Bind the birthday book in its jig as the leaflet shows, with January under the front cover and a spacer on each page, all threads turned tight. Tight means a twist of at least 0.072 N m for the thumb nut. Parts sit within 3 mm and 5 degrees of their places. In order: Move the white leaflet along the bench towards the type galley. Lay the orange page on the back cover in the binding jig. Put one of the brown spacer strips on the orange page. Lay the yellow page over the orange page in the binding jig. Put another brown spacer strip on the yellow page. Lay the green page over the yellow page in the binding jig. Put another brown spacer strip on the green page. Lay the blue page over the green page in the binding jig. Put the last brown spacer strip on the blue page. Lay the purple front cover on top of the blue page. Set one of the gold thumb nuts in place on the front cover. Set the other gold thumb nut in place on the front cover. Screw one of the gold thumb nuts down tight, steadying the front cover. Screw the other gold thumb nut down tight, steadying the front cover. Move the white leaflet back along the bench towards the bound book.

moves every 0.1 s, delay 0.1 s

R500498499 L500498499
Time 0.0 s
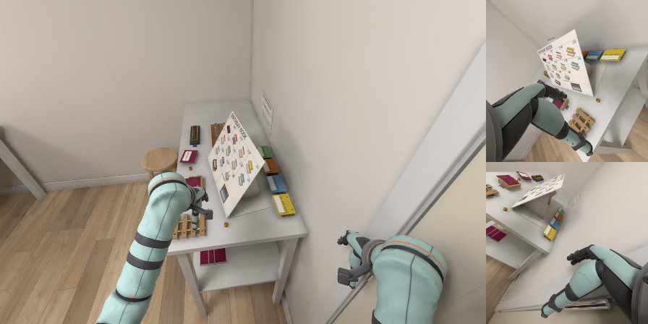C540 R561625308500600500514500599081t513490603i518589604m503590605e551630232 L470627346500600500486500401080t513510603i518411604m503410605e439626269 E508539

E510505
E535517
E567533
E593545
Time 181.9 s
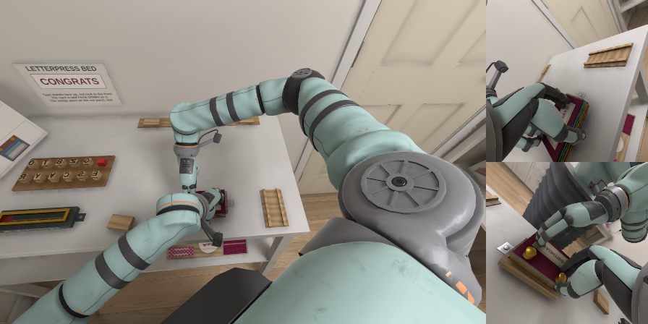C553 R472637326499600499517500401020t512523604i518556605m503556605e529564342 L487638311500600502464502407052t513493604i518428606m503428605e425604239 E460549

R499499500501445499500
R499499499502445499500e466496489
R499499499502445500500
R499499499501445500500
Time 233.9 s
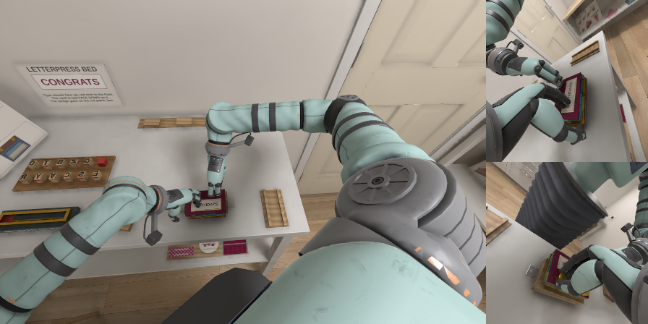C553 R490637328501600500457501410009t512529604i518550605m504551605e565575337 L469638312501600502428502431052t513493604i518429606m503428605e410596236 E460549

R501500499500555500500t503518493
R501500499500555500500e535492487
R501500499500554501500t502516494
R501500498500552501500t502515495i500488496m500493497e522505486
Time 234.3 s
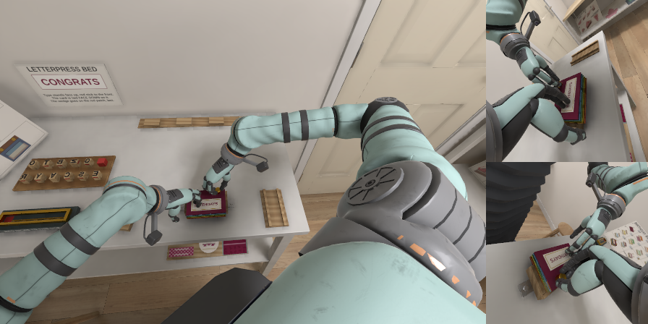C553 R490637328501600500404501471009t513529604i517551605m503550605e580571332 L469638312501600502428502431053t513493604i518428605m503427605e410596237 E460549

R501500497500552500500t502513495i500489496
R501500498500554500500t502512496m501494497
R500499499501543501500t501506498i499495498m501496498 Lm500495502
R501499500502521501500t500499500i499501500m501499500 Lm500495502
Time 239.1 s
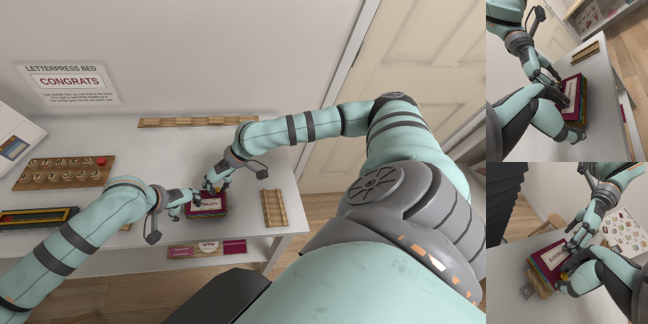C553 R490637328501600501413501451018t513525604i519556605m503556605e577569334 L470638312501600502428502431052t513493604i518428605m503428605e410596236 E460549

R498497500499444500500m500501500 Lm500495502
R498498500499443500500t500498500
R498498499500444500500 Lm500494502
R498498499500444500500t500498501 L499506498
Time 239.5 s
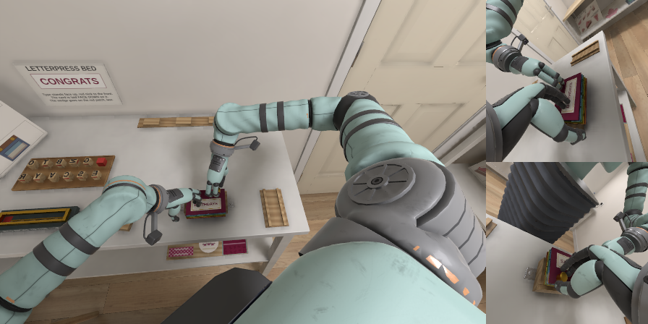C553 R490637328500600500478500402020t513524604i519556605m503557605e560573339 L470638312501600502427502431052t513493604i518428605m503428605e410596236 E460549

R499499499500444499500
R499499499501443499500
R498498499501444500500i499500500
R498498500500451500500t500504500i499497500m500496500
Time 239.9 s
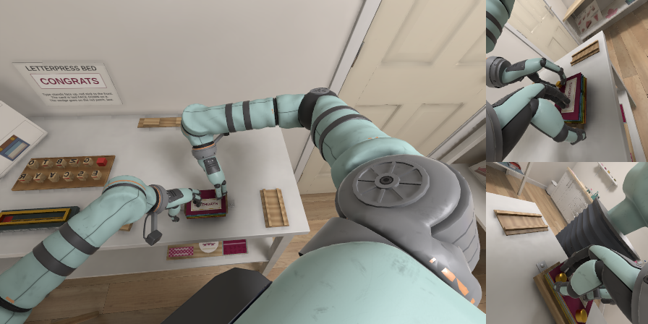C553 R489637328499600500549500413021t513523605i519556605m503557605e546573341 L470638312501600502427502431053t513493604i518428605m503428605e410596236 E460549

R499499500500472499500t500506500i499496500m500495500
R501499500500498499500m500495500
R502499500500527500500i500496500m500496500
R502499500500547500500t501507498i500496499m500498499 Lm500496501
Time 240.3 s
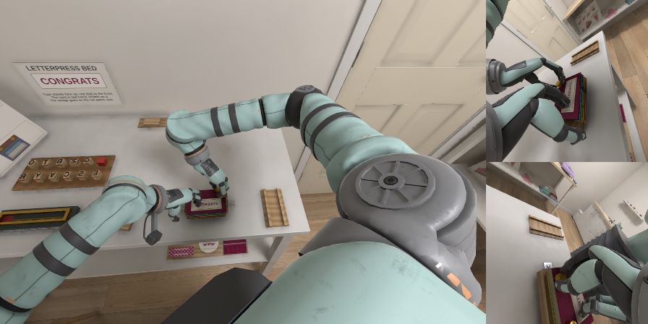C553 R489637328500600500562500422013t512527605i518553605m503552606e541573341 L470638312501600502427502431053t513493604i518428605m503427606e410596237 E460549

R502499500500554500500t502517493i500490496m500496497
R502499500500555500500t504522491i499488495m500495497
R502499499500555500500t503518493i499491497m500496498
R501499498500555500500t504520492i499488496m501494498
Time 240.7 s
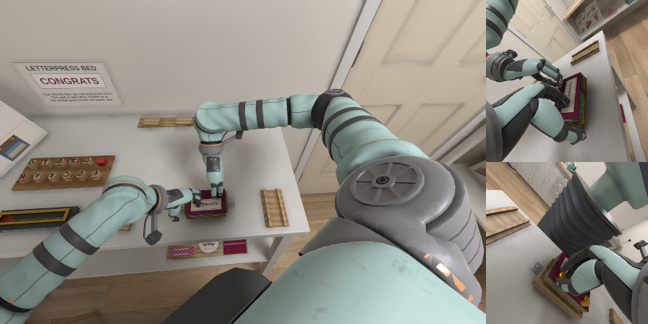C553 R490637328501600500485500401009t512530604i517552605m503550604e558573339 L470638311501600502427502431053t513493604i518428605m504428605e410596236 E460549

R501498498500555501500t504520492i500487496m501493498 L500505498
R501498498500555501500
R501499498500556500500t504519493i499488496m500494498 Lm500495502
R501500498500555500500t504517494i498490496 Li500500501
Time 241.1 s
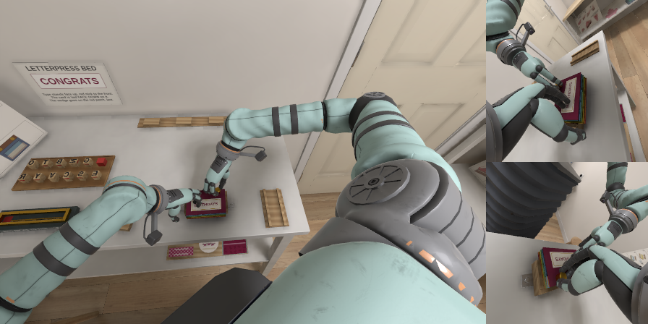C553 R490637328502600501416502445009t512530604i519552605m503551605e575570334 L470638311501600502427502431053t513493604i518428605m503428605e410596236 E460549

R501499497500552501500t504514495i498491497m500496498e524500487 L500506499
R500499496500550501500t503511496i499492497e521523480
R500500497500552501500t503509497i500493498e515540475 Lm500495502
R499499498501551502500
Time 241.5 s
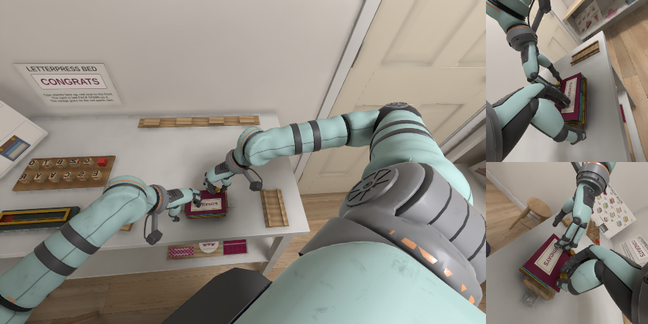C553 R490637327502600499402502520009t512530604i518552605m503552605e584577327 L470638312501600502427502431052t513493604i518429606m503428605e410596237 E460549

R500498499501533502500i500492498 Lm500495502
R500498500501512501500t502511496i499491497m501494498 L499506498
Rt502512496 Li499499499
hold
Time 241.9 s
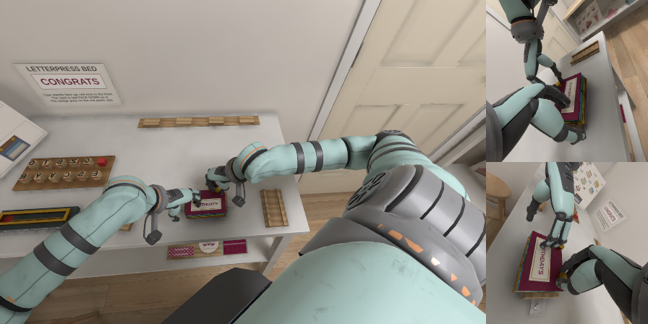C553 R490637328500600500412500547009t514530604i518552605m503551605e584585323 L469638312501600502427502431053t513493604i518428606m503428605e410596237 E460549

Rt501509497i499493497m500496498
Rt500503499i500498499m500499499
R501499499500495500500t500499500i500501500m500501500 Li501500500
R501499499499476499500t500499500i500501500m500501500
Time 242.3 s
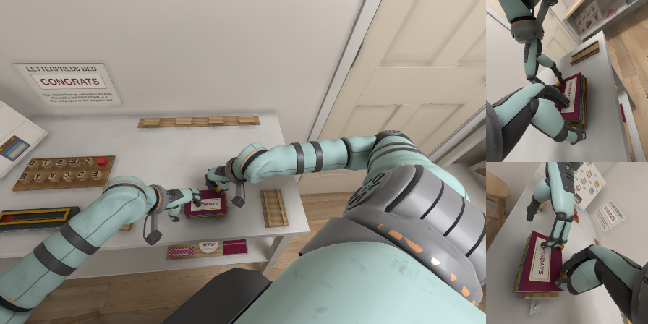C553 R490637328500600500410500544011t514529604i518553605m503552605e584584323 L469638312501600502427502431053t513493604i517428605m503428605e410596237 E460549

R501499499499456499500t500498500i500502500m500502500
R501499500500448500500t500497500i500502500m500502500
R501498502500448501500t500496500i500503500m500502499
R500497503499447501500i500501500m500502499
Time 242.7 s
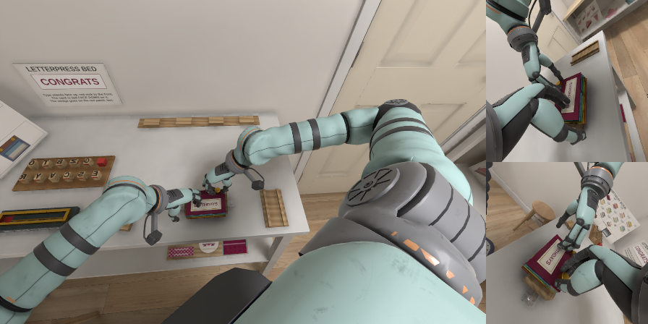C553 R490638327501600501401501484016t514527604i518555605m503555606e582571330 L469638312501600502427502431053t513493604i518428605m503428605e409596236 E460549

R499497502499446500500
R498497500499445500500t500498500m501500500
R498498499499444500500t499498500 Lm501495502
R498498499499444500500
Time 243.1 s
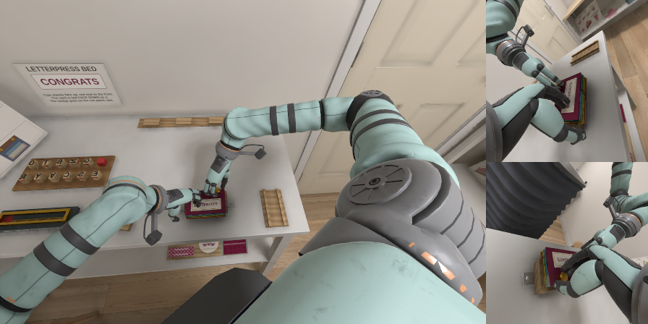C553 R490637328500600500453500412020t514524604i518556605m504557605e566572337 L469638312501600502427502431053t513493604i518428605m503428605e409596236 E460549

R498498500500444500500
R499499500501445499500
R499499499501444499500t499499500
R499498499501444499500
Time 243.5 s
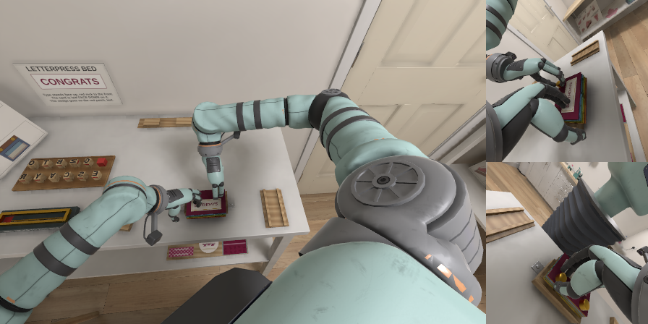C553 R490637328499600500535500406020t513523604i518556605m504556605e547573341 L470638312501600502428502431053t513493604i518428605m504428605e410596236 E460549

R499498500501447499500t499501500i500498500m499499500 Lm500495502
R499499500501466499500t500504500i500495500m499496500
R500499500501490499500
R501499500500519500500i500495500m500496500
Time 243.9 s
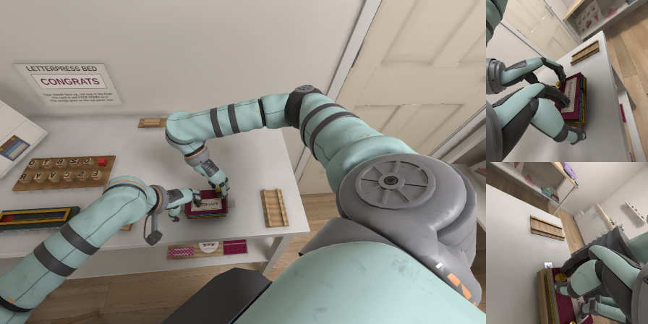C553 R489637328500600500575500434015t513526604i518553606m503553605e538572341 L470638312501600502428502431053t513493604i518428605m504427605e410596236 E460549

R502499500500543500500t500503501i500501500m500497501
R502499500500553500500t501509497i500493497m501498499
R501499500500554500500t503522491i499485494m501494497 Lm500496503
R501499500500555500500t504528486i499480491m501492495
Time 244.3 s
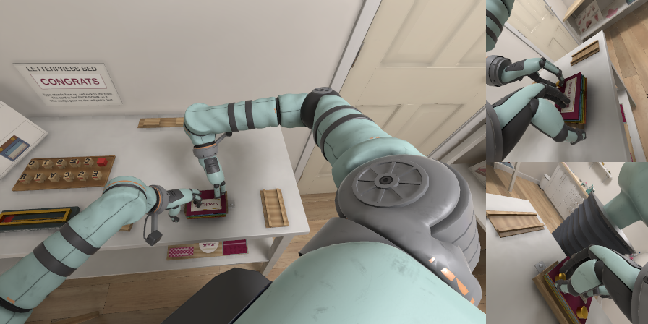C553 R490637328500600500512500401010t512528604i518551605m504551604e552573340 L470638312501600502428502431053t513493604i518428605m504428605e410596236 E460549

R501499499500555501500t504524489i499483493m500493497
R501499498500555501500t504524489i498483493m500492497 Lm499495502
R501499498500555500500t504522490i496486494
R501499498500555500500t505520491i496487495
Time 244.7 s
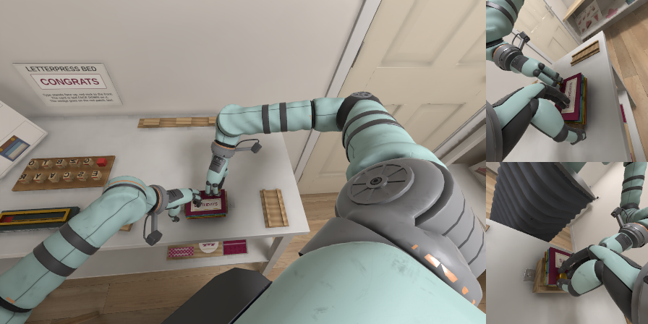C553 R490637328501600500434501425008t511530603i520549604m503551605e570572336 L469638312501600502427502431052t513493604i518428605m503428606e409596236 E460549

R501499499500555500500t505517493i497488495m501494497
R500499498500553501500t505514495i498489496m501494498e525494489 Lm500495502
R500499497500550501500t504511496i499489496m501495498e522515483
R500499497500551501500t504511497m500494498
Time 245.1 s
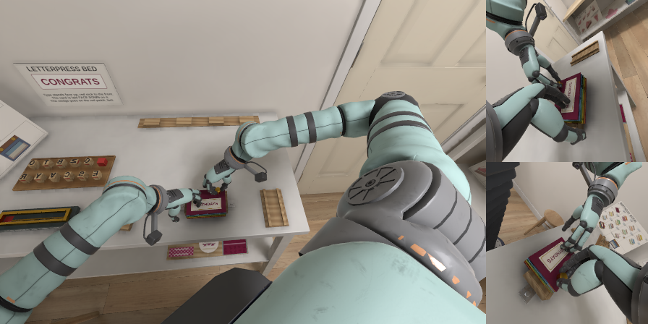C553 R490637328501600500400501494008t513530603i519550605m503552605e582571330 L470638312501600502427502431053t513493604i518428605m503427605e410596237 E460549

R500499498501553501500t502509497i499492497m500495498 Lm500496502
R500498500501538501500t500504499i499497499m500497499
R500498501501516501500t499499500i500501500m501499500
R501499500501487500500t499498500i500502500m501500500
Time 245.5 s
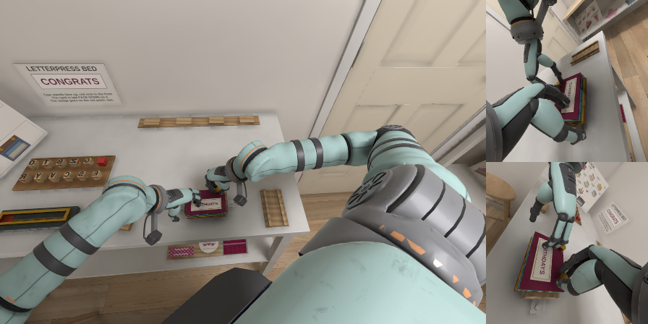C553 R490637327500600500411500546010t513530604i519550605m503553606e584583324 L470638312501600502427502431053t513493604i518428605m503427605e410596237 E460549

R502500500500461499500t499498500i500502500m500501500e499466517
R502500501500449499500t500497500i500502500m500502499
R501499502500448500500t500496500i500503500m500502499 Lm501496501
R500498503500447501500t500497500i500503500
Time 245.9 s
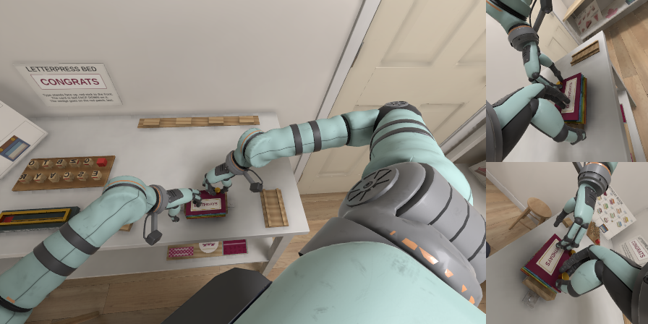C553 R490638327501600500402501481015t513527604i519553605m503556605e580569332 L469638312501600502427502431052t513493604i518428605m503428605e409596236 E460549

R499497502499446501500
R498497500499445500500m500499500
R498497499499443500500t500499500m500499500
R499498499499443500500t500498501i499500500
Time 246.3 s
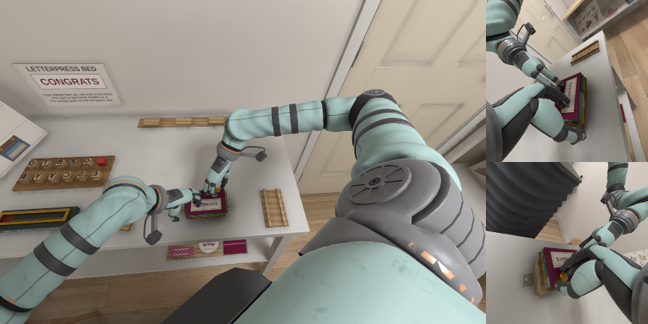C553 R490637328500600500448500415018t513525603i519556605m503556605e567571337 L469638312501600502428502431053t513493604i518428605m504428605e409596236 E460549

R499498500500444500500 Lm500495502
R498498500500444500500t500498501 Li499500501
R498499499500444499500i499501500
R499499499501444499500
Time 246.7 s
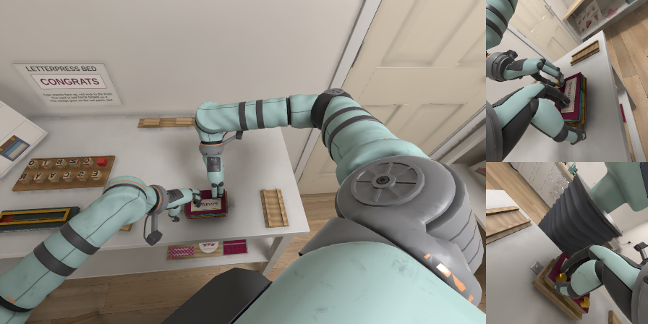C553 R489637328500600499528499404020t512523604i518556605m503556605e548573341 L470638312501600502428502431053t513493604i518428605m504428605e410596236 E460549

R499499499501444500500 Li500501500m500496502
R499498499501459500500
R499498500501481499500 Lm500496502
hold
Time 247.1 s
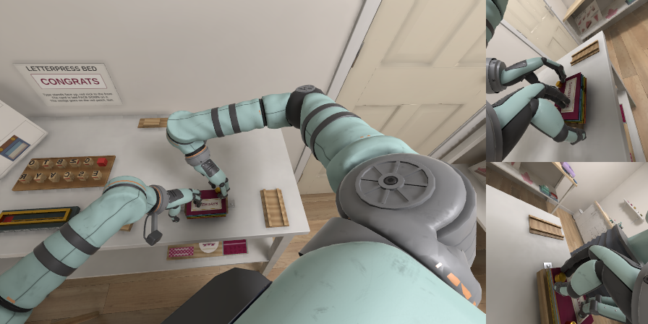C553 R489637328500600500576500435021t512523605i517556605m503556605e538572341 L470638312501600502427502431053t513493604i518428605m503427605e410596236 E460549

R501499500500499500500
hold
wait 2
R500500500
Li500501500
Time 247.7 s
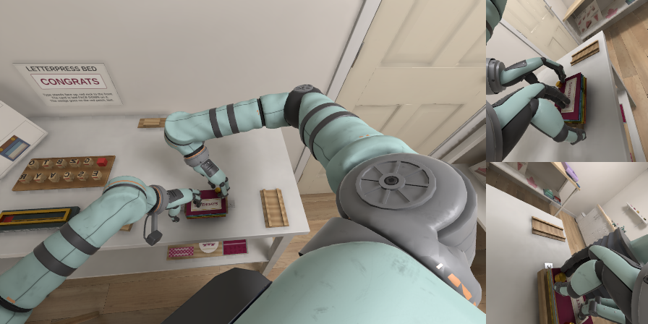C553 R489637328500600500577500436021t512523605i517556605m503556605e538572341 L470638312501600502427502431053t513493604i518428605m503428605e410596236 E460549

hold
Lm500496502
R501499500
Lm500496503
Rt500504500i500497500m500497500
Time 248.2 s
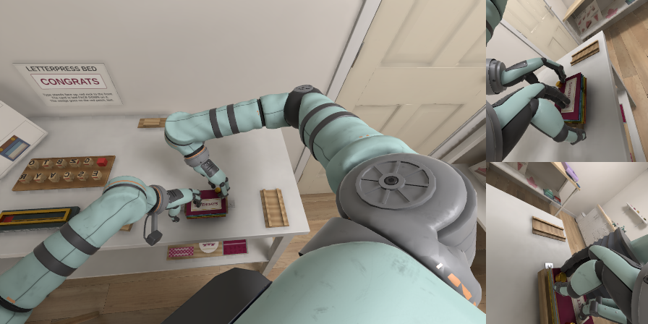C553 R489637328500600500577500436021t512523605i517556605m503556605e538572341 L470638312501600502427502431053t513493604i518428605m503428605e410596236 E460549

Rt500505500i500495500m500495500
R500499500500506500500t500505500 Lm500496502
R501499500500527500500t500502500m500498500
R501499500500546500500t501510497i500494498m500498499 L500506499i500499500
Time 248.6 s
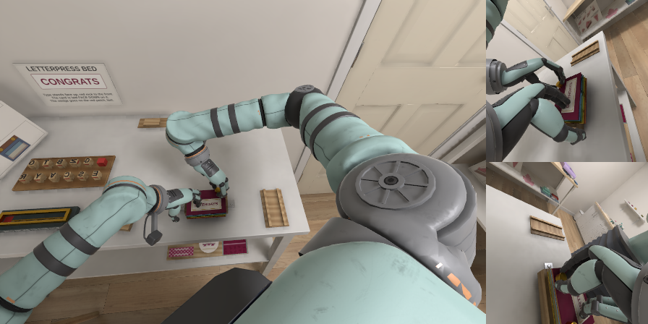C553 R490637329500600500564500423013t512526605i517553605m503552605e541573341 L470638312501600502427502431052t513493604i518429605m503427606e410596237 E460549

R501499500500553500500t503520492i500488495m500495497
R502499500500554501500t503524490i499485494m500493497
R502499499500555501500t503521491i499487495
R501498499499555501500t503521491i499487495m501493497
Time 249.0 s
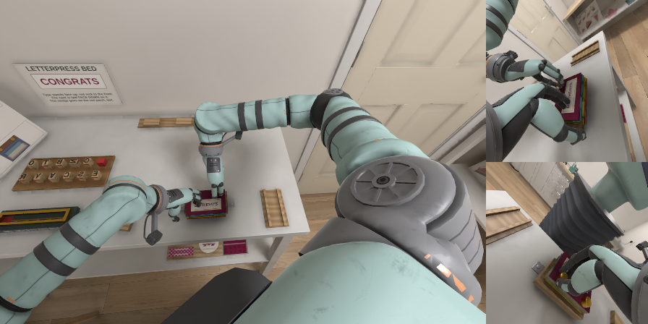C553 R490638328500600501497501400008t512530604i518551605m503551604e553573340 L470638312501600502427502431052t513493604i518428605m504429606e410596236 E460549

R501497499499555501500t503520492
R501497499500555500500t502519492 Lm500495501
R501498499501555500500t502517493i499488496
R501498499501554500500t502515494i499489496
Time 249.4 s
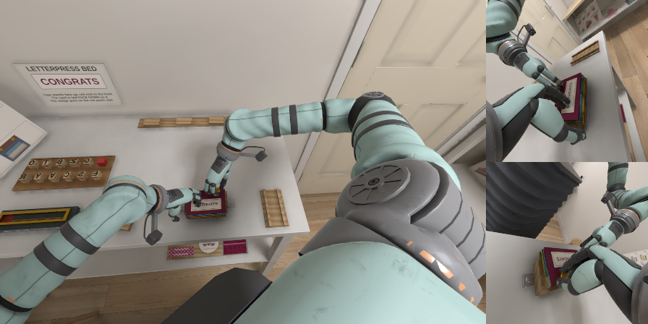C553 R490638328501600501417501444008t513531604i518551605m503552605e575570334 L470638312501600502427502431053t513493604i518428605m503428605e410596237 E460549

R501498498500552501500t502513495i499490496m500493497e522496489
R500499497500550501500t501511496i499490497e521519482
R500499497500551501500 Li500501500
R500498499500551501500t501509497i499493498m501495498
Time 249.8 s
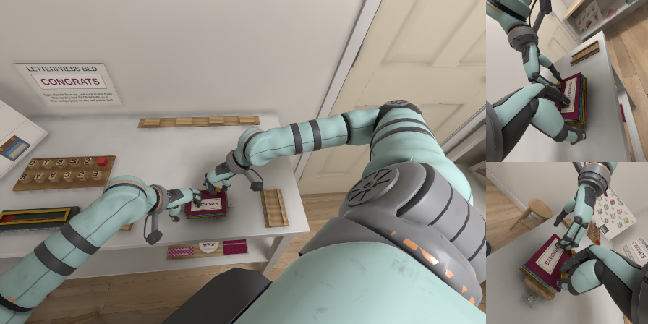C553 R490638327501600499402501518008t512531603i519551605m503552605e584576327 L470638312501600502427502431053t513493604i518428605m504428605e410596236 E460549

R500498500501534501500t501503499i499497499m501498499
R500498500501510500500t501500500i500500499m500501500
R501499500501481499500t500499500i500501500m500501500 Lm500496502
R501499500500457499500t500499500i500501500m500502500
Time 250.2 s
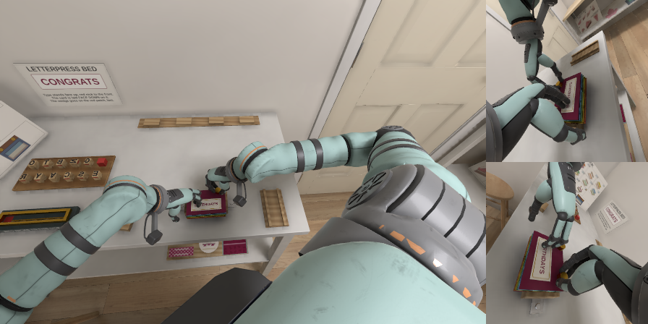C553 R490638327501600500406501534011t513529604i519553605m503554605e584580326 L470638312501600502427502431053t513493604i518428605m503428605e410596237 E460549

R501499500500448500500t500498500i500502500m500502500e490461522
R501498502500448501500t500497500i500503500m500502500
R500498502500447501500m500502500
R499497501500445500500 Lm500495502
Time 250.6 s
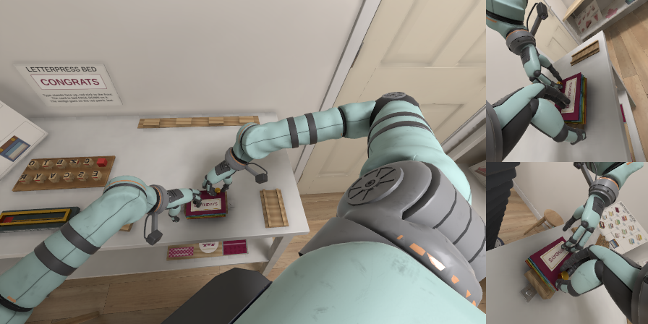C553 R490638328501600501409501458017t513527604i519556605m503556605e578568334 L469638312501600502427502431052t513493604i518428605m503428605e410596237 E460549

R498497500499444500500i500500499m500499500
R498498500499444500500t500498500
R499498499499444500500t500497500i499499500m500499500
R499498499500444500500i499500501 Lm500494502
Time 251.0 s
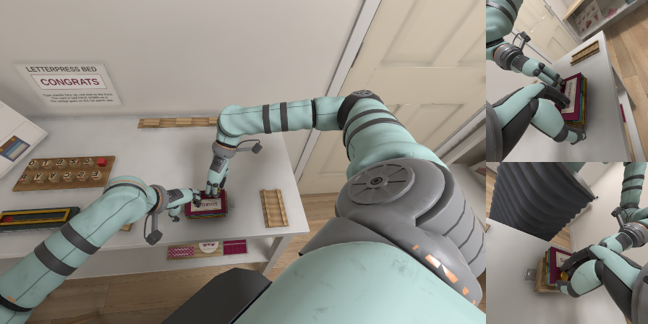C553 R490638329500600500470500405018t513525604i519556605m503556605e562573338 L470638312501600502427502431052t513493604i518428605m503428605e410596236 E460549

R498499499500443499500t500497501
R498499499500443499500
R498498499501444500500
R499498499501446500500t500502500i500497500m500498500
